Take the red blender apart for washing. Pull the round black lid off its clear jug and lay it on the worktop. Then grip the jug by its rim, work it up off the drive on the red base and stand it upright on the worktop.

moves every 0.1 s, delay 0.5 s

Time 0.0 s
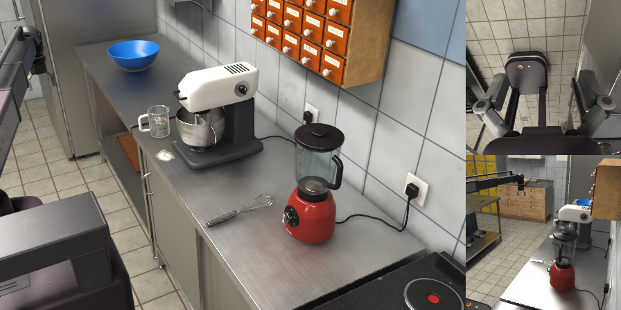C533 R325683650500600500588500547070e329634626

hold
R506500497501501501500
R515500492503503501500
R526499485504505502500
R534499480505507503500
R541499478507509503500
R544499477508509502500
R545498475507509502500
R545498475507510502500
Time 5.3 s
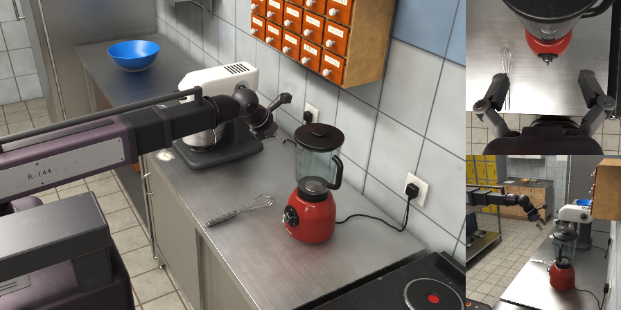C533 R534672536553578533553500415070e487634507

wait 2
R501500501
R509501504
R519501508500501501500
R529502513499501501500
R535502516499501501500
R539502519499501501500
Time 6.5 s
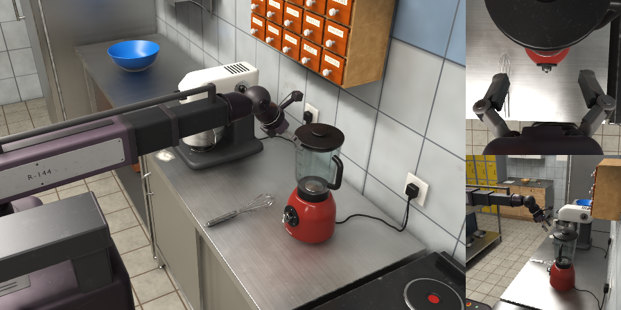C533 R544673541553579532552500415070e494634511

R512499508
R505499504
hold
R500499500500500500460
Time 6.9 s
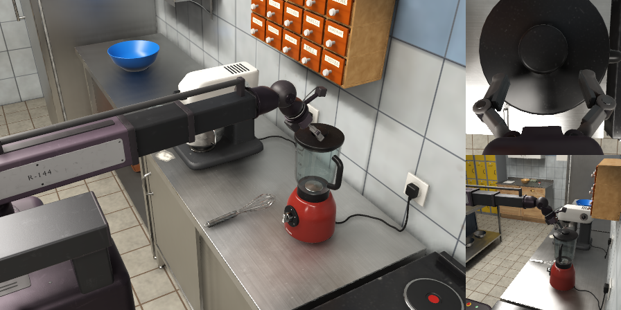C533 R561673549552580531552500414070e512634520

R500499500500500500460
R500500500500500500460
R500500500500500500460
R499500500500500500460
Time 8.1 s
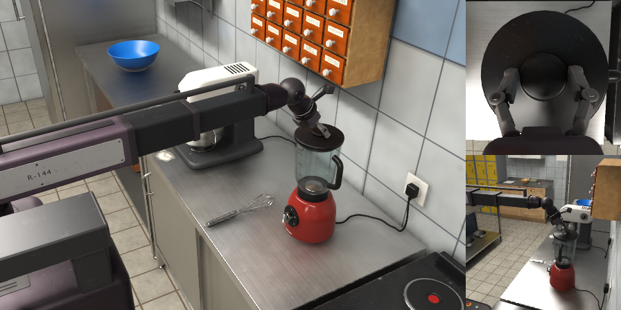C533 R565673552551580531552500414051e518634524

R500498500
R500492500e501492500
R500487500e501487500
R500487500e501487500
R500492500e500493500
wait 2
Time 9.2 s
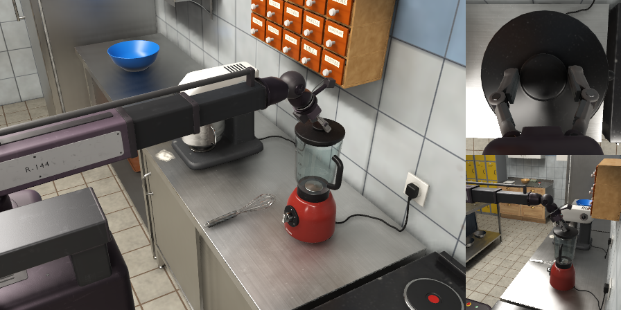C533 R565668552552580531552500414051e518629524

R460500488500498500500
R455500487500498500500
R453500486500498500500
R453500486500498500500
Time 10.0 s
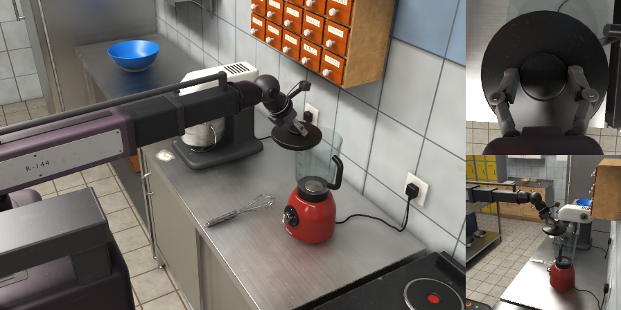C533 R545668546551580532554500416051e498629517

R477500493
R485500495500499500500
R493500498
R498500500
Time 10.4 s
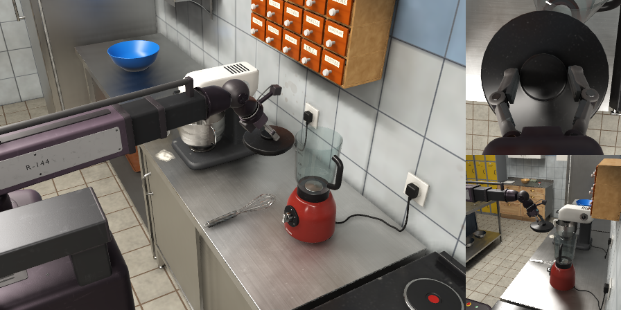C533 R525668539550580534556500417051e479629509

hold
hold
R500501500
R500503500
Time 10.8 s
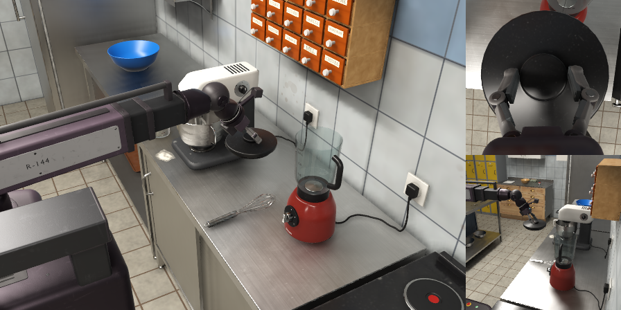C533 R514668536549580535558500418051e469629505

R500506500e500507500
R500510500e500510500
R500514500e500514500
R499517500e500518500
R499521500e500519500
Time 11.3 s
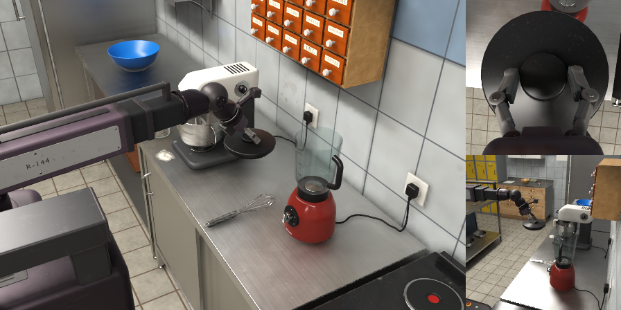C533 R513668536549580535558500418051e468629505

R500524500e501521501
R500526500e502522502
R500528500e503521502
R500527500e502521501
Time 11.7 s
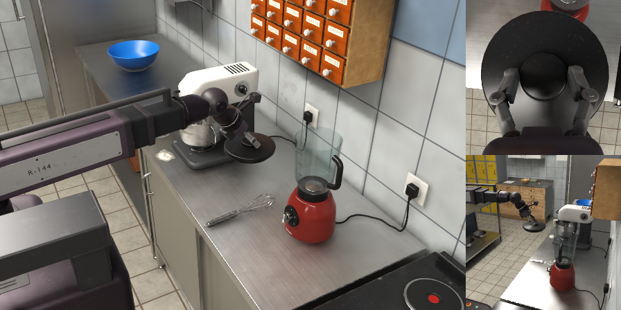C533 R513672536549580535558500418051e468634505

R500526500e501521501
R499525500e500521500
R499526501e500521501
R500526501e501521501
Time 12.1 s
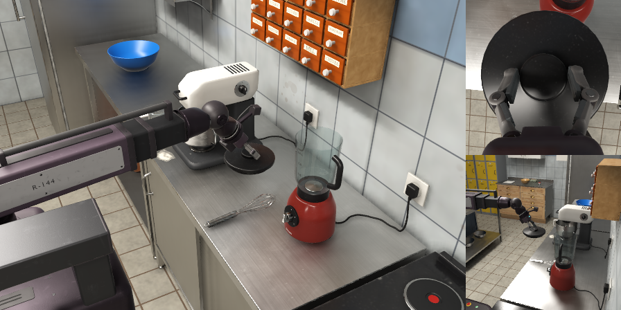C533 R513682536549580534558500418051e468643505

R500526500e501521500
R500526500e501521500
R500526500e501521500
R500526500e501521500
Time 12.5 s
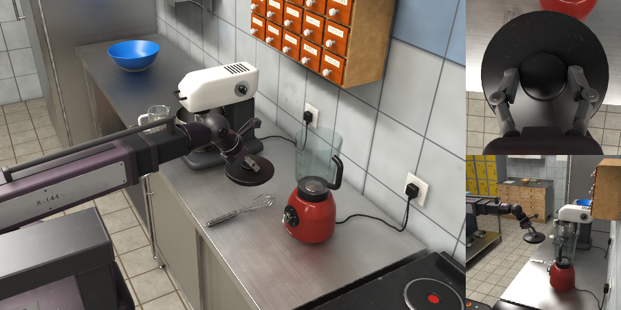C533 R513693536548581534558500418051e469653505

R500526500e501521500
R499525500e500521500
R499525500e500521500
R500526500e501522500
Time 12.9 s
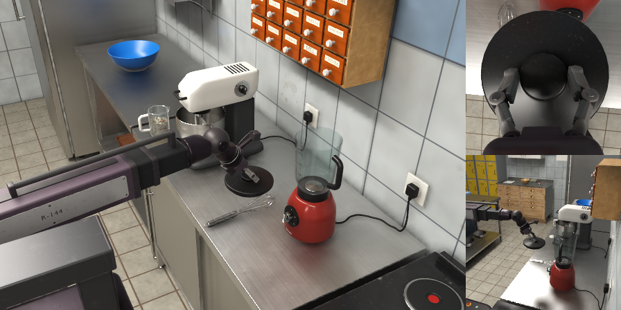C533 R513703536548581534558500418051e469663505

R500526500e501521501
R500526500e501521501
R500526500e501521501
R500526500e501521500
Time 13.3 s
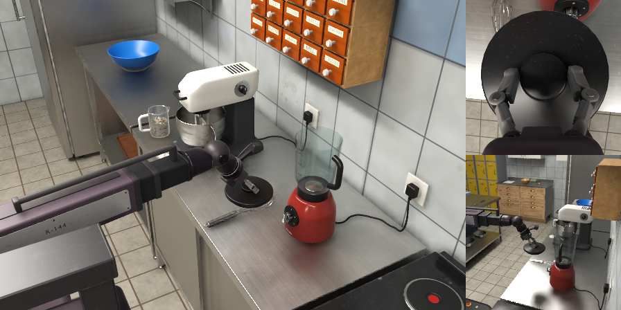C533 R513712536548581534558500418051e469673505

R500527500e501522501
R499526500e500521501
R499526500e500522501
R500526500e501521501
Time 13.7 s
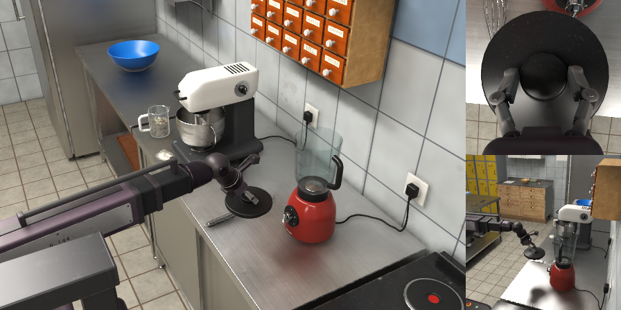C533 R513723536548581534558500418051e469683505

R500526501e501522501
R500526501e501522501
R500526500e501521500
R500526500e501521500
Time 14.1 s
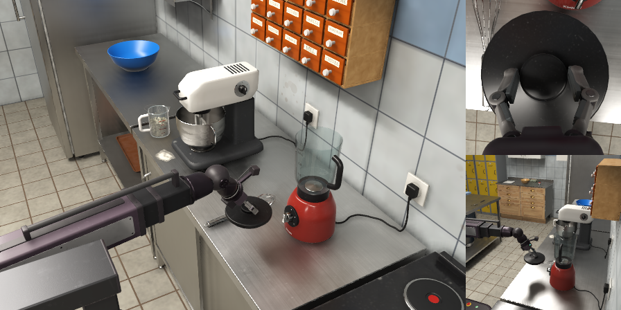C533 R513733536548581534558500418051e469693505

R500526500e500522500
R499524500e500521500
R499521500e498521499
R500517500e498519499
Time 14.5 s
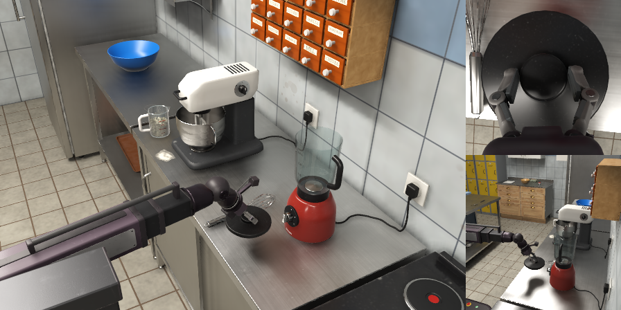C533 R513743536548581534558500418051e469703505

R500512500e500513499
R500507500e500507500
hold
hold
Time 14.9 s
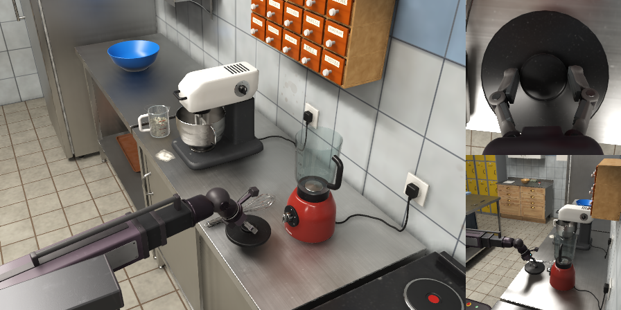C533 R513752536548581534558500418051e469713505

R500500500500500500519
hold
hold
hold
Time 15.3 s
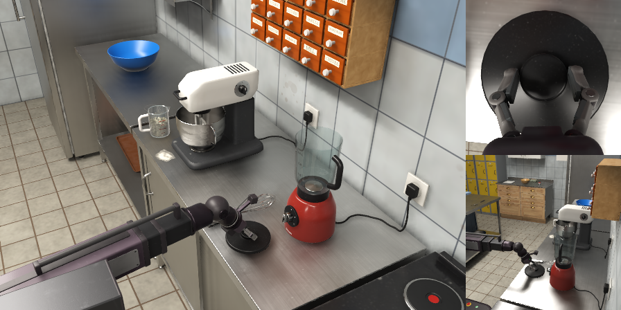C533 R513758536549580535558500418051e468719505

hold
hold
hold
hold
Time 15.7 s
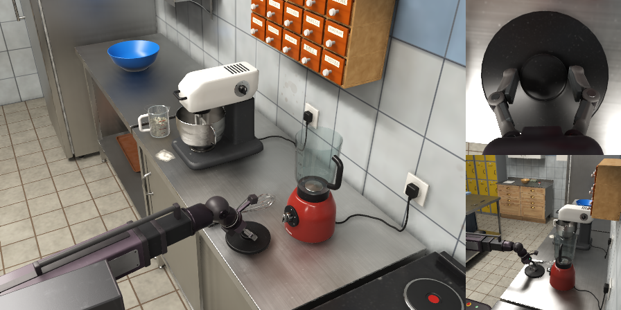C533 R513758536549580535558500418055e468719505

R500500500
R500498500
R500494500e500494500
R500490500e500490500
R500486500e500486500
R500482500e500482500
R500478500e500480500
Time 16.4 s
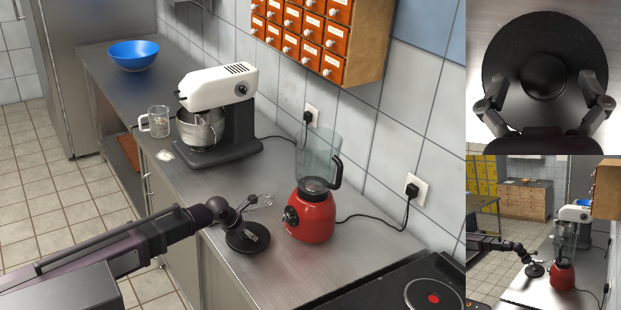C533 R513758536549580535558500418070e468719505

R500475501e499478500
R500473501e498478499
R499472500e498479498
R499473500e498479499
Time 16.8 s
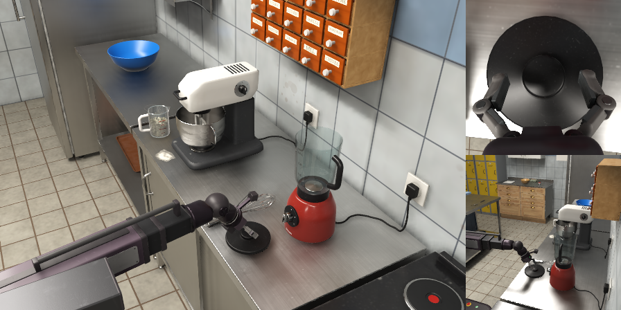C533 R513754536549580535558500418070e468715504

R500474500e500479500
R500474500e500479500
R500474500e500479500
R500474500e500479500
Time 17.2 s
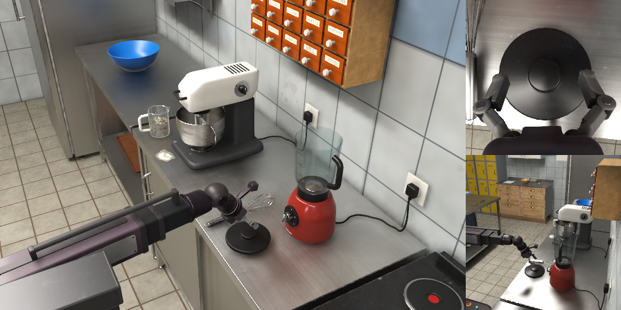C533 R513744536550579535558500418070e468706504

R500474500e500479500
R500474500e500479500
R500474500e500479500
R500474500e500479500
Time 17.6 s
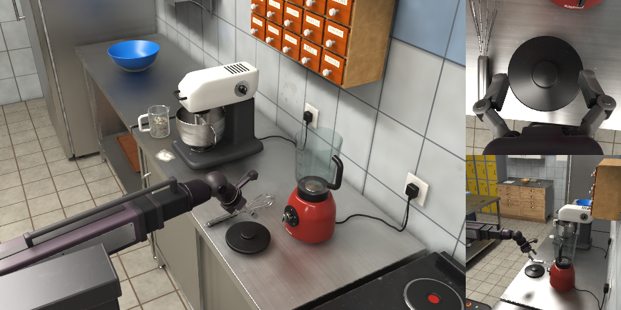C533 R513734536551579536558500418070e468696504

R500474501e500479500
R500473501e500478500
R500474500e500479500
R500474500e500478500
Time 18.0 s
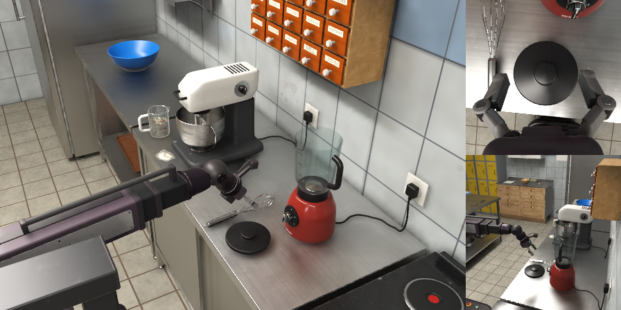C533 R513724536550579536558500418070e468686504

R500474500e500479500
R500475500e500478500
R500474500e500479500
R500474500e499478500
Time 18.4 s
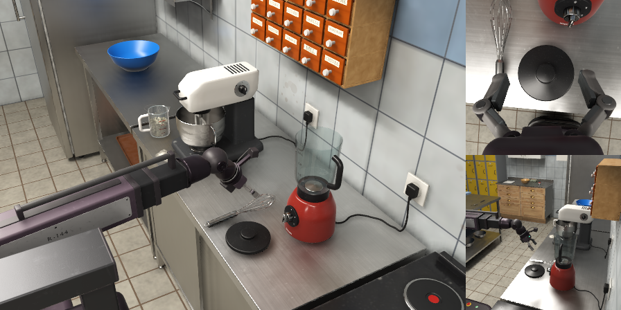C533 R513714536551578536558500418070e468676504

R499474500e499479500
R499474501e499478500
R500474501e500479500
R500474500e500479500
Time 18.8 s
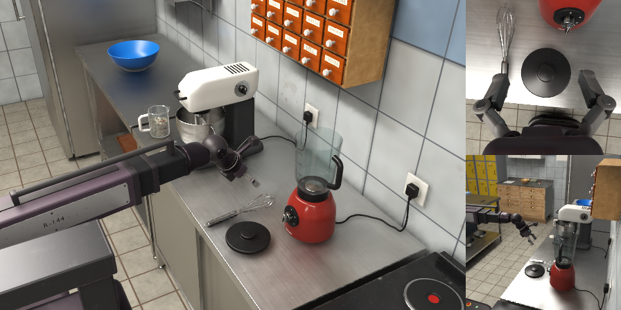C533 R513704536550579536558500418070e468666504

R500475500e500479500
R500477500e501478501
R500480500e503479501
R500485500e502484501
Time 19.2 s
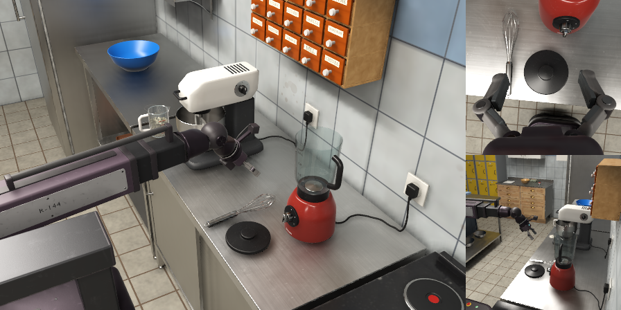C533 R513694536550579536558500418070e468656504

R500491500e501490501
R500496500e500496500
Re500498500
R500500501
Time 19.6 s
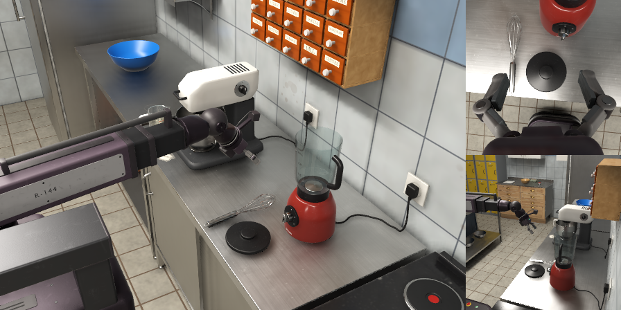C533 R513684536550579535558500418070e468646504

hold
hold
hold
R508498505501499499500
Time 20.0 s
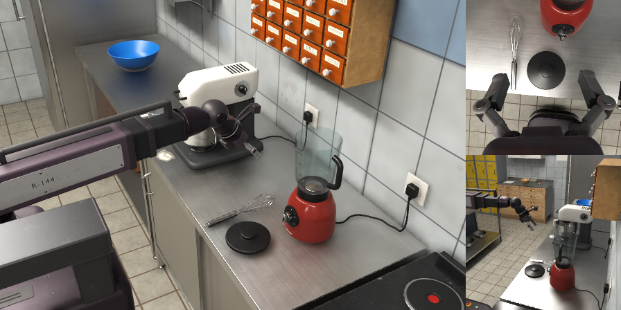C533 R513680536549580535558500418070e468641504

R518496511502498498500
R526495516502497497500
R532495519503496496500
R535494521503495496500
R536495522502495496500
R534496521502496496500
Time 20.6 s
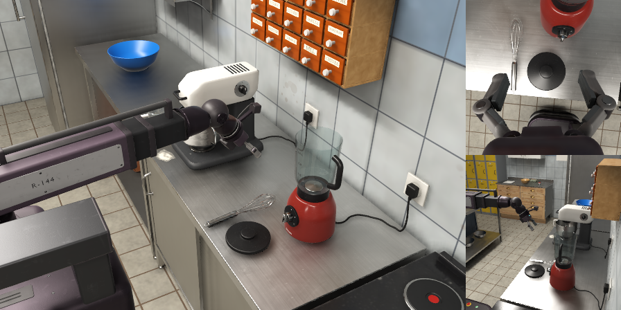C533 R514679537550579536558500419070e469641505

R530496518502497497500
R524497514501498498500
R517498510500498499500
R508498505
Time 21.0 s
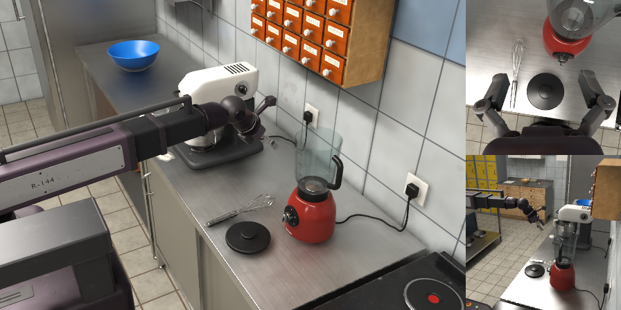C533 R528677545551575542563500422070e482641511

R502499502
hold
hold
R507502507499500500500
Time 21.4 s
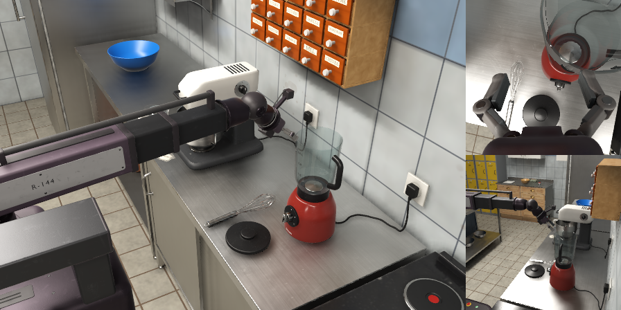C533 R541676553552572546567499426070e494641517

R514504513498501501492
R517508516495501504500
R517510516493501506481
R514512513491501508500
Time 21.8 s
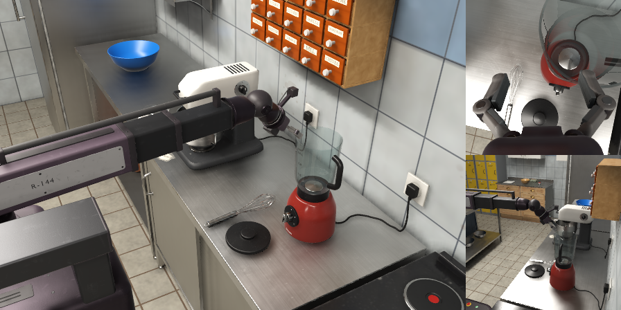C533 R544675554552572546568499426070e497640518

R509512509491501508484
R506510506492501508500
R504508504493500507490
R503506504494500505500
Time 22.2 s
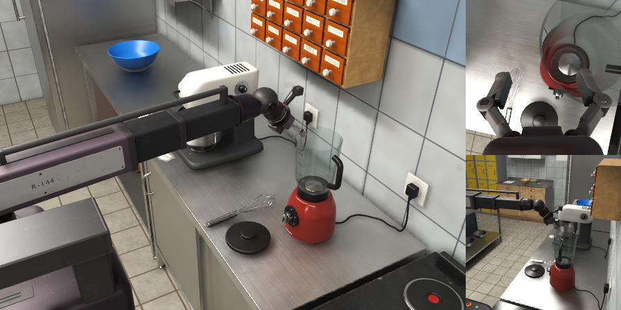C533 R548677559550575543567498426063e503641524

R503504503495500504500
R502502502
hold
hold
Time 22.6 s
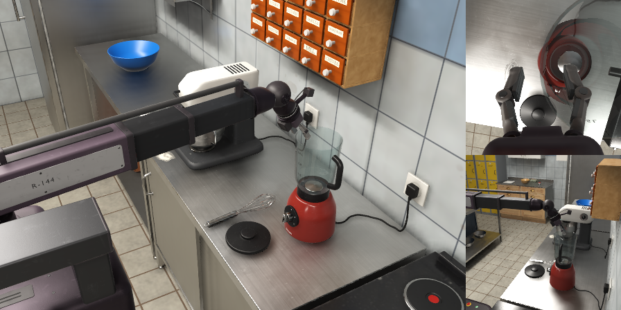C533 R553682563541585532566496425041e512641534

R499500500500500500465
hold
hold
hold
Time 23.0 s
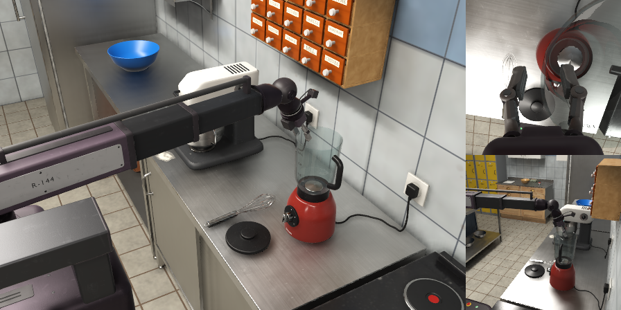C533 R555684564536590526567495426036e516640538

hold
hold
hold
hold
hold
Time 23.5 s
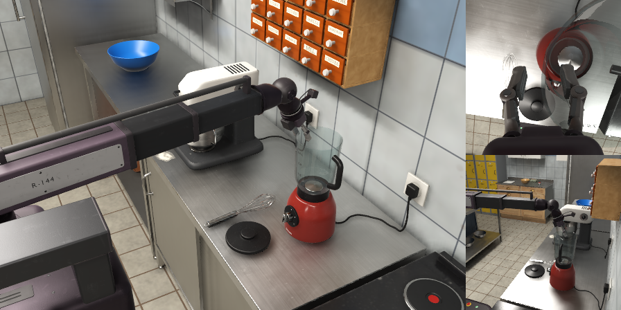C533 R554684564536590526567495426034e516640538

hold
hold
hold
R500498501
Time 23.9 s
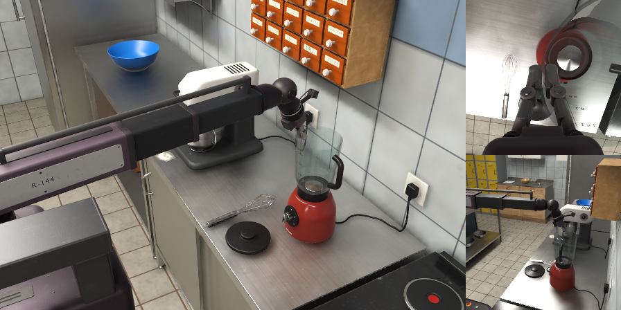C533 R555684564536590526567495426003e516640538

R500492501e500492500
R500484500e500484500
R499480499e499481500
R498481498e497485500
R498490499498500498500e498493502
Re499500502
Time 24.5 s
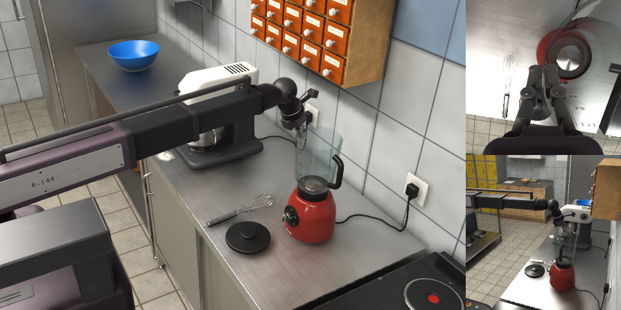C533 R555684564536590526567495426003e516640538

hold
hold
R499499499498500498500
R499499499
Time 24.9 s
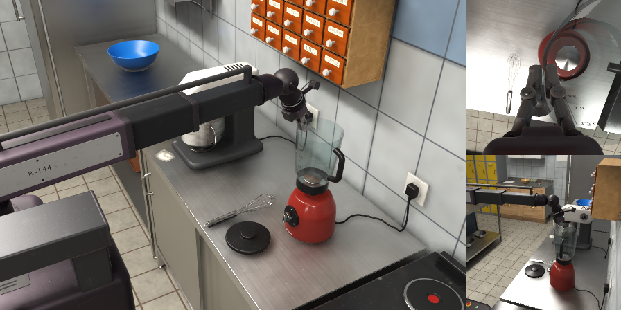C533 R554676564535590527567496426003e516633537

R497499494498501498500
R495499488498503499500
R492499480498504499500
R490498474498505498500
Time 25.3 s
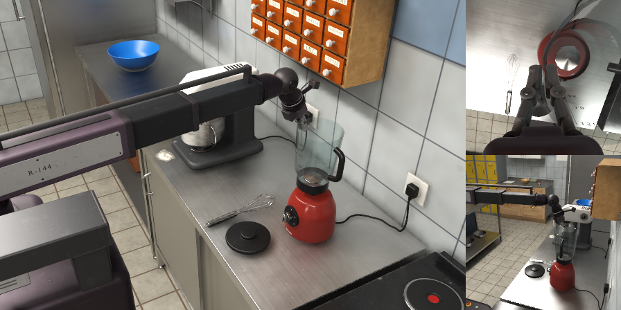C533 R555677564535590527567496426003e516633537

R488498466498507498500
R486499461498507498500
R485499459498508498500
R485499460497508498500
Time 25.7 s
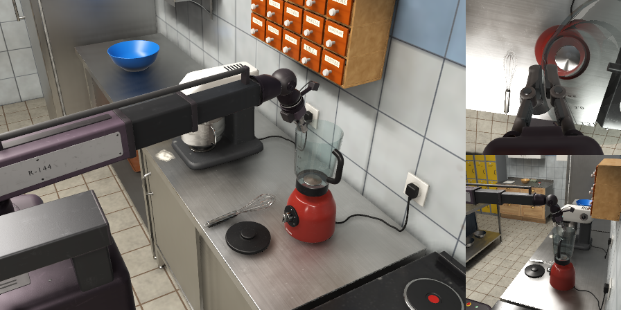C533 R553677561536590525565495424003e515633536

R486499461497508498500
R486499462498507498500
R488499467498506499500
R490499473498505499500
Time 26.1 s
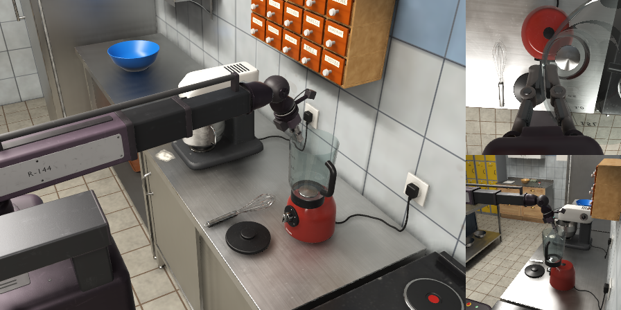C533 R548677546540589520557493418003e508633524

R493499481498504499500
R495499488498503499500
R497499494
hold
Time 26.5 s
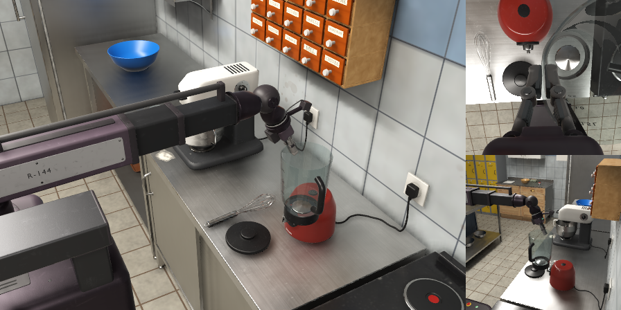C533 R542676529543589514546492412003e500633511

R499499499498500499500
hold
hold
R499502500e499504501
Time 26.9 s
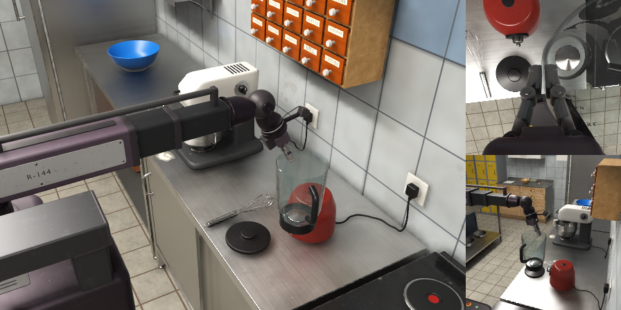C533 R540676521544589512541492409003e496633504

R499507500e499510501
R499514500e499515501
R499519500e500519501
R499524500e501521501
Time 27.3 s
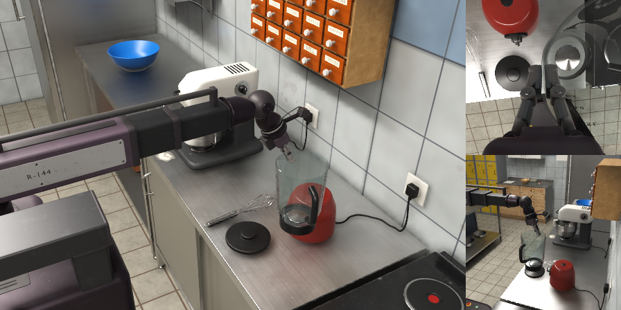C533 R540676521544589511541491409003e496633504

R499526500e502522502
R499526500e501522501
R499524500498500498500e500521501
R499525499e500521501
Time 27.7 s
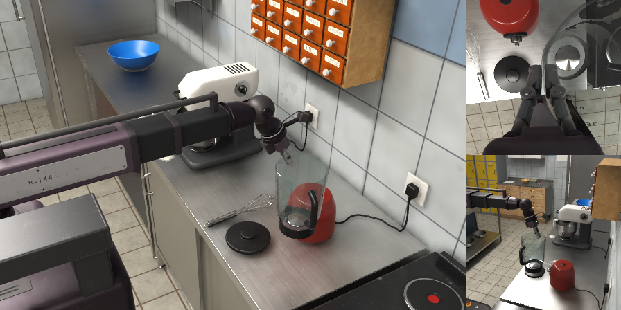C533 R540681521544589511541491409003e496636504

R498524500e500521501
R499524500e499521501
R499525500e500521501
R499524500e500521500
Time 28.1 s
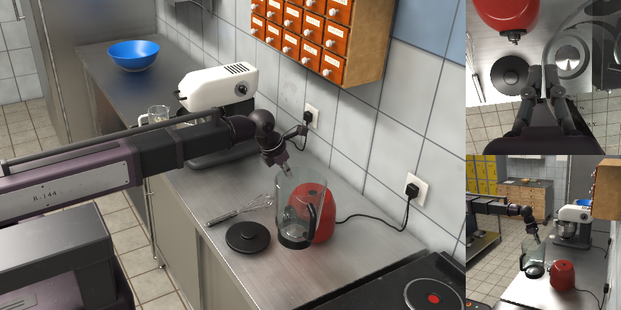C533 R540691521542590511541492409003e497646504

R499524500e499521500
R499525500e500521501
R499525499e500522501
R499525499e500521500
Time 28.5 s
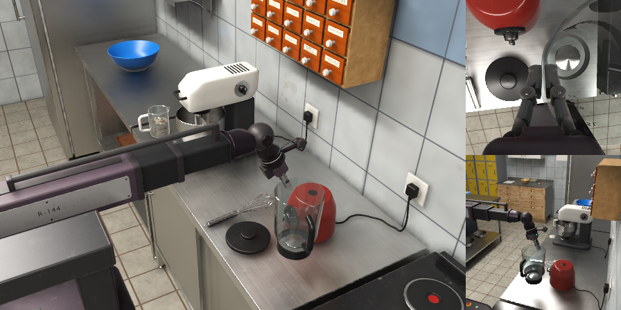C533 R540701521543590511541492409003e496656504

R499523500e499521500
R499520500e497521500
R499514500e497517500
R498506500e499509501
